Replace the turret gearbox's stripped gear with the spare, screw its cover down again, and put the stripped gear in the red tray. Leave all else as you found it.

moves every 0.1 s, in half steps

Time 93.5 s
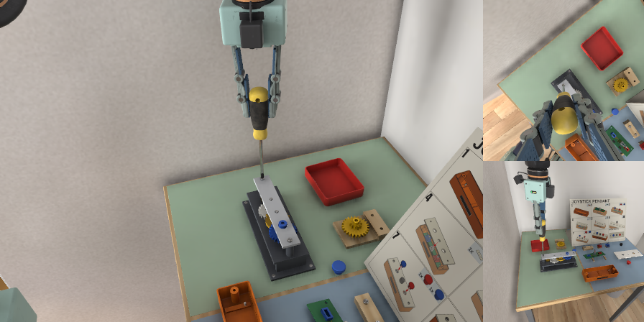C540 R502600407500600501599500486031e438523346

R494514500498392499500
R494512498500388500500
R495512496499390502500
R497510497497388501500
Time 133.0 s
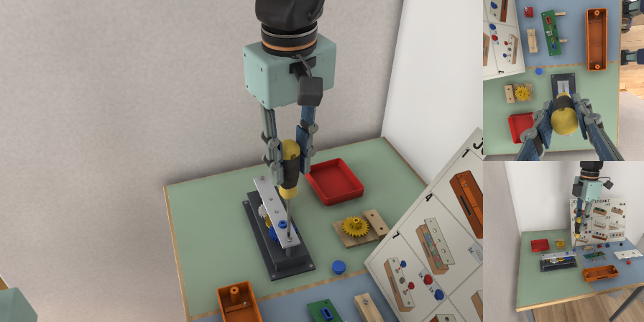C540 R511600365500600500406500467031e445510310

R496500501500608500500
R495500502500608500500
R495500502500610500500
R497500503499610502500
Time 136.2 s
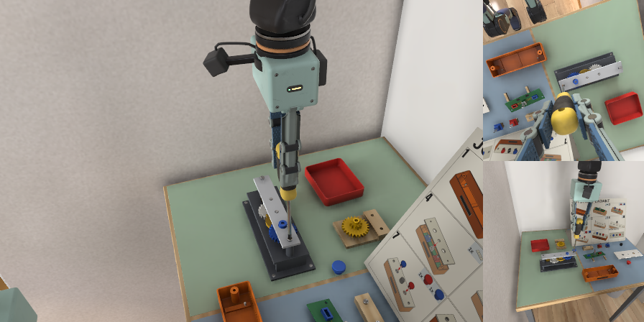C540 R510601366500600500471500596031e440509316

R502508494500388500500
R504508495500388500500
R504508495500388500500
R506508496500386500500
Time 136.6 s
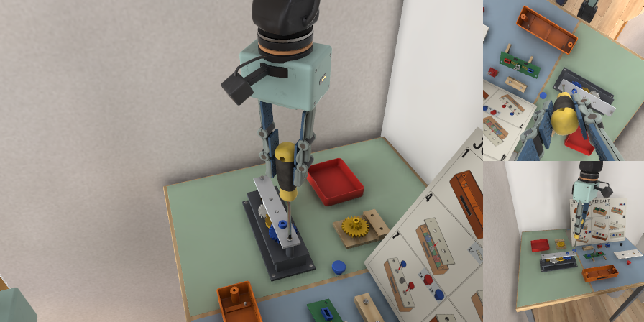C540 R510601365500600500410500543031e443509313

R507508498500388500500
R507508498501388498500
R506508500501390498500
R508508501501388498500
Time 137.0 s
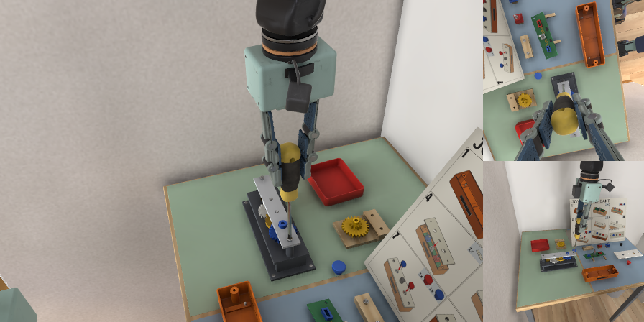C540 R511601364500600500407500462031e445510310

R508508503500388500500
R507508505501386498500
R504508506501388498500
R504508506501396498500
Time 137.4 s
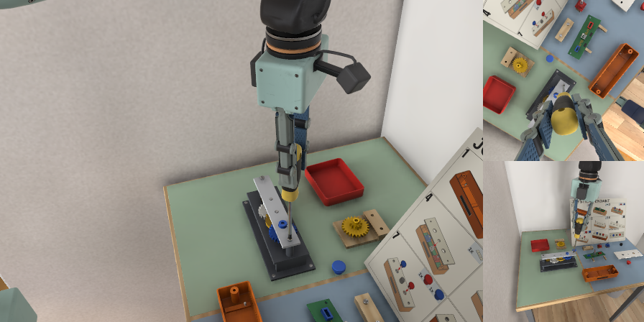C540 R513601365500600499465499406031e449512308

R502508505501434498500
hold
R502508501
R502508501502498501500
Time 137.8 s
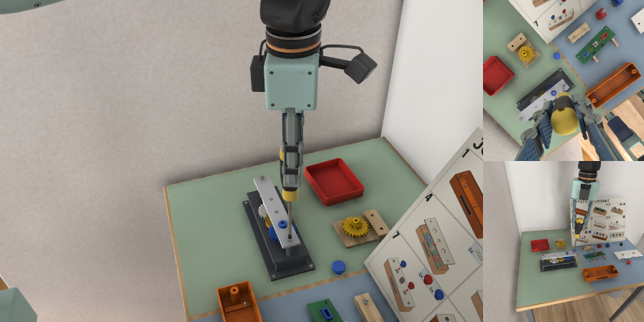C540 R513601365500600499484499401031e450512307

hold
hold
R500498500
R498490499500506500500
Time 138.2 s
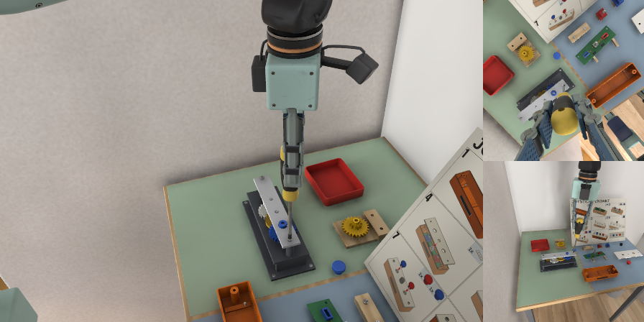C540 R513601365500600500484500401031e450512306

R497490497500546500500
R498494495500588500500
R495498496500606500500
R494500498500608500500
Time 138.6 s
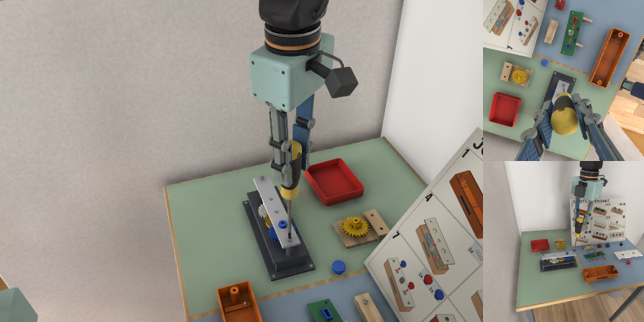C540 R512600365500600500427500432031e447511308

R494500500500610500500
R494498498500608500500
R494500500500610500500
R493500502502610501500
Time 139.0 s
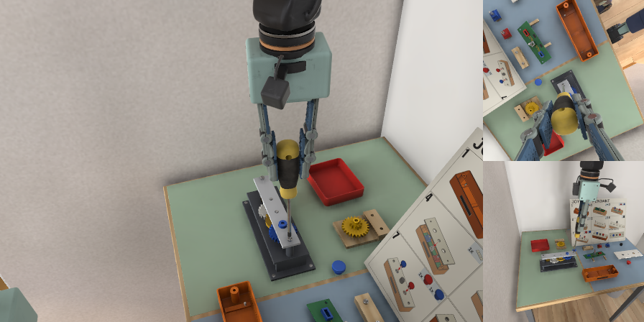C540 R510600365500600500400500508031e444509311

R494500504499608502500
R496500505499608502500
R496500505500610500500
R496498505502610501500
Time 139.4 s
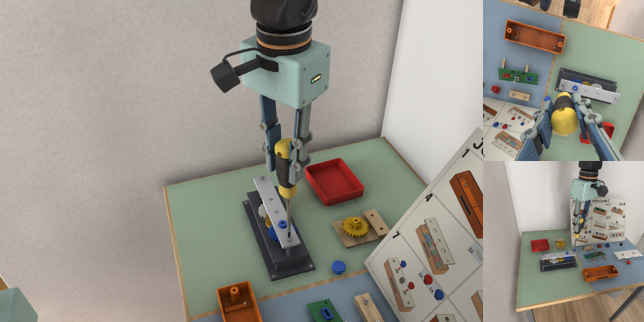C540 R510600366500600500438500578031e441509314

R498500506502610501500
R502502507500610500500
R502500507500608500500
R502498505500608500500
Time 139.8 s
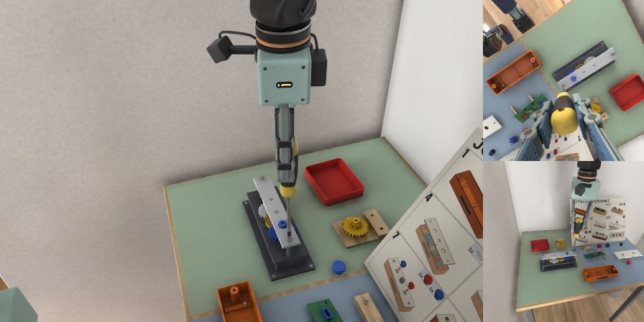C540 R510600367500600500516500599031e440509317

R505500504500610500500
R505500504500610500500
R505500504500608500500
R504500501502608501500
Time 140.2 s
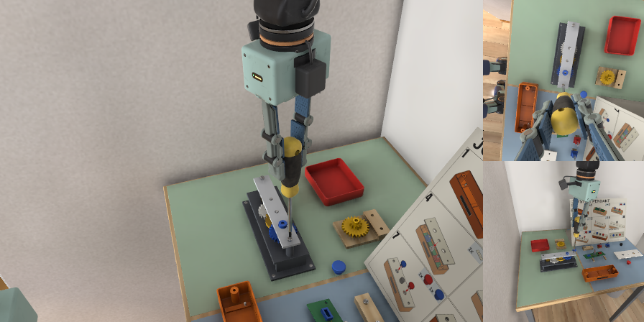C540 R511600368500600500584500555031e439510321

R506500500502610501500
R506500500500610500500
R505500498499608502500
R505502498500600500500
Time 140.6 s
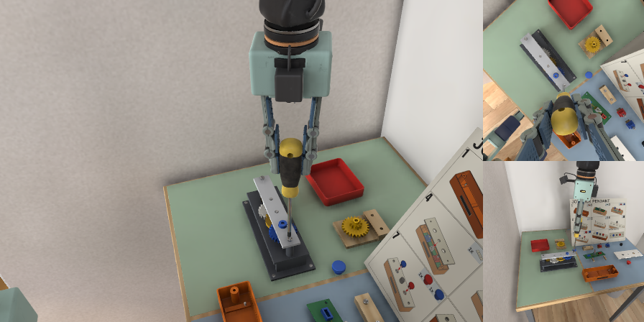C540 R512600367500600500597500475031e438511324

R503508497500562500500
R500516500500514500500
R497512501500458500500
R497512503500412500500
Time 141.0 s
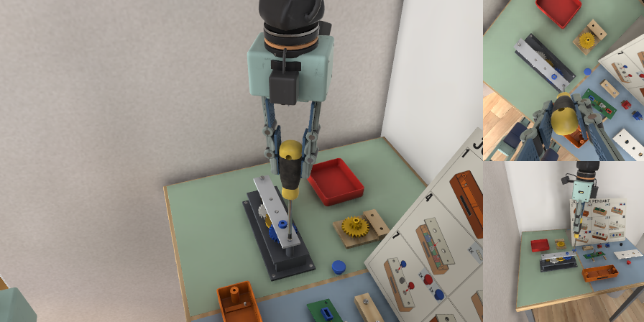C540 R512601367500600500598500479031e438511325

R495512502500392500500
R493510502500388500500
R494510500500388500500
R494510498500388500500
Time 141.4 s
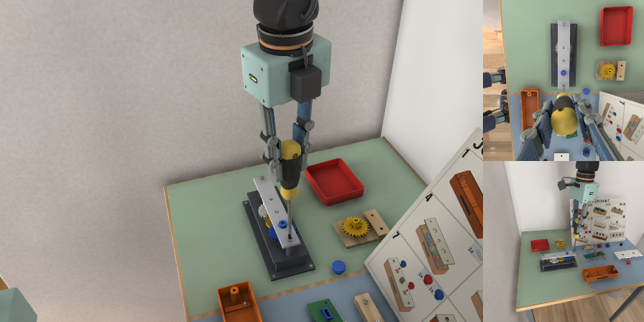C540 R511601368500600500587500550031e439510321

R497510497500388500500
R497510497500388500500
R498510495500388500500
R498510495500388500500
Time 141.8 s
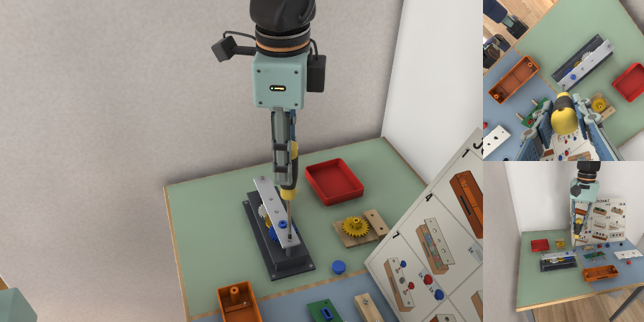C540 R510601367500600500521500598031e440509318

R500510494500390500500
R500508494500388500500
R502508494500386500500
R502508494500388500500
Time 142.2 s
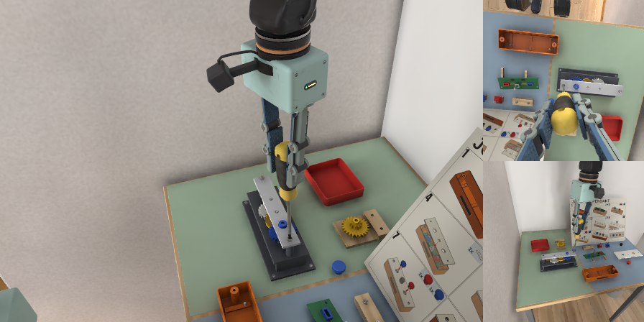C540 R510601365500600500434500575031e441509314

R504508495500390500500
R506508496500388500500
R507508498500388500500
R507508498500388500500
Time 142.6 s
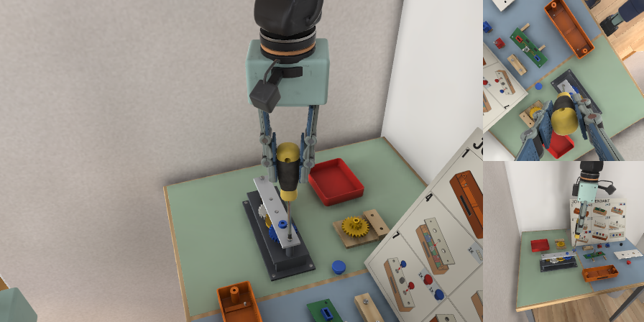C540 R511601364500600500400500502031e444510311

R508508501500388500500
R508508503501390498500
R507508505501388498500
R507508505501388498500
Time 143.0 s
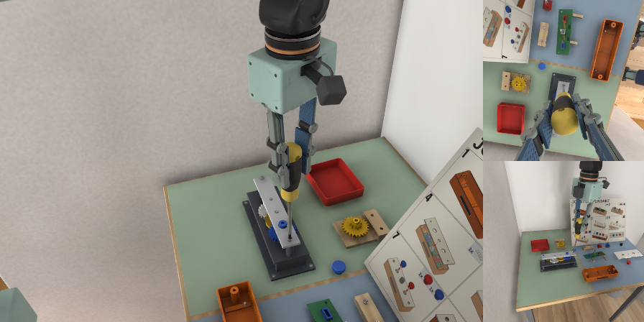C540 R512601365500600500430500428031e448511309

R506508506501388498500
R504508506501394498500
R503508503501434498500
R502508501502476501500
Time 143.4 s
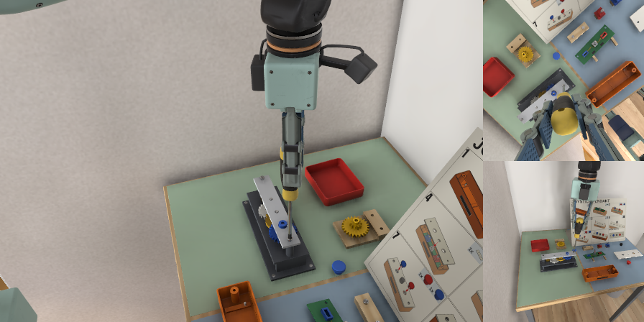C540 R513601365500600499483499401031e451512307

R502508501502494501500
hold
R499506502
R500498500
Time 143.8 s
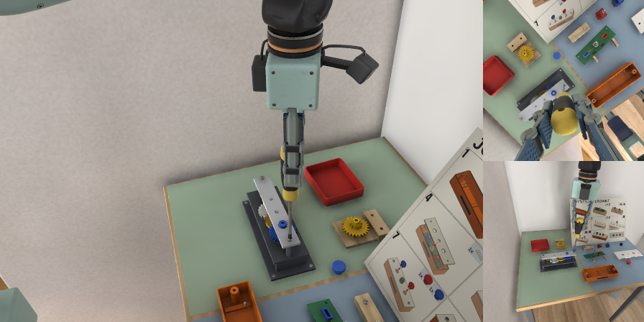C540 R513601365500600500484500401031e451512306

R498490499500506500500
R497490497500546500500
R495494496500588500500
R495498496500604500500
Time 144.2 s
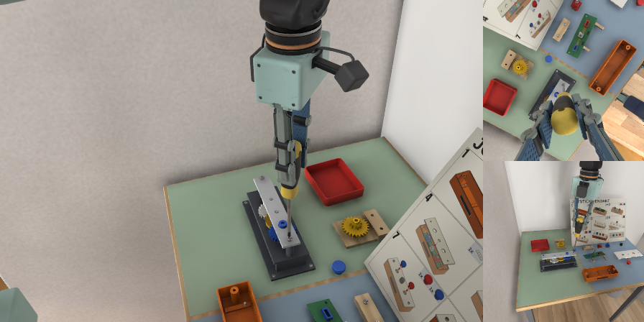C540 R512600365500600500443500418031e448511307

R495500496500608500500
R494500498500610500500
R494498500500610500500
R494500500499608502500
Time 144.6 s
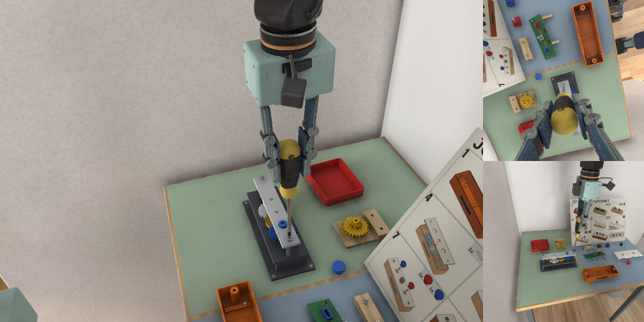C540 R511600365500600500401500486031e444510310

R495500502499610502500
R495500502500610500500
R494500504500610500500
R496500505500610500500
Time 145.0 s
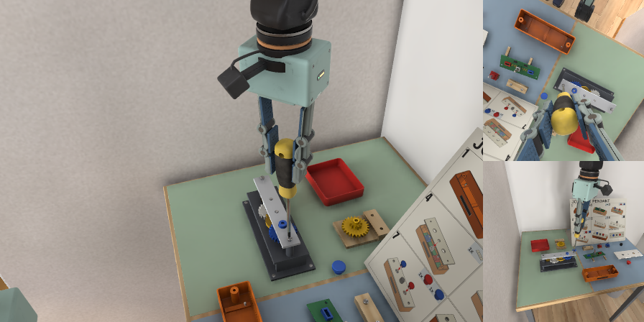C540 R510600365500600500423500564031e442509313

R498500506502610501500
R498500506502610501500
R500500506500608500500
R502500507500608500500
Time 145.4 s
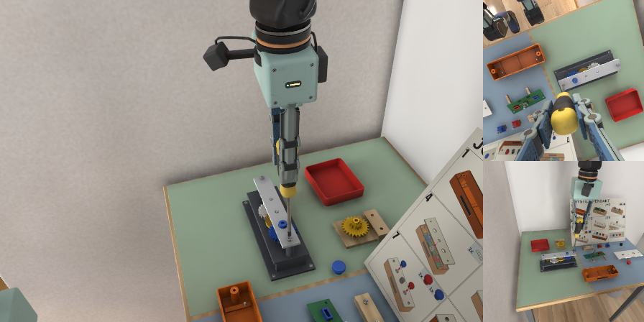C540 R510600367500600500495500600031e440509316

R502500507500610500500
R502498505500610500500
R505500504502610501500
R506500502502610501500
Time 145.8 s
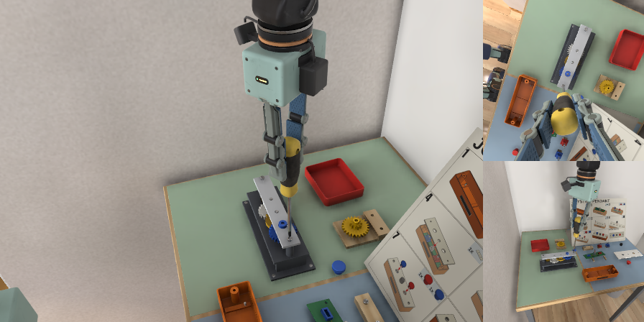C540 R510600368500600500563500577031e439509319

R506500502500608500500
R506500502499608502500
R506500500499610502500
R507500498500610500500
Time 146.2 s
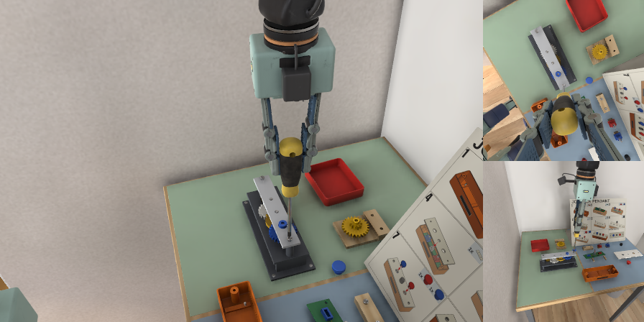C540 R512600368500600500600500495031e438511323

R505500498500602500500
R503508497500564500500
R501516498500516500500
R497514501500456500500
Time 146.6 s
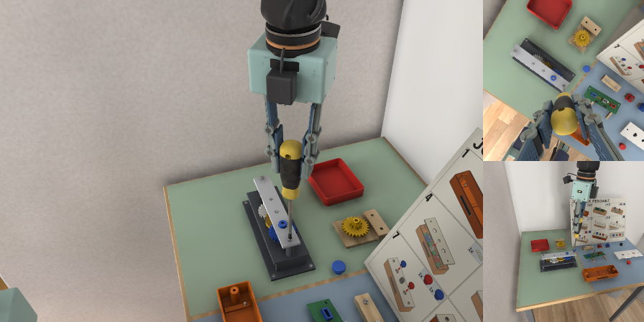C540 R512601367500600500593500463031e438511325

R495512502498412499500
R495512502498392499500
R494510500500390500500
R494510498500388500500
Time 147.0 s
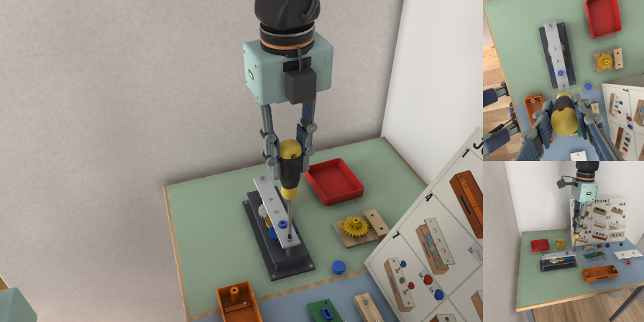C540 R511601368500600500592500540031e439510322

R494510498500386500500
R496510499500388500500
R497508497500388500500
R498508495500388500500
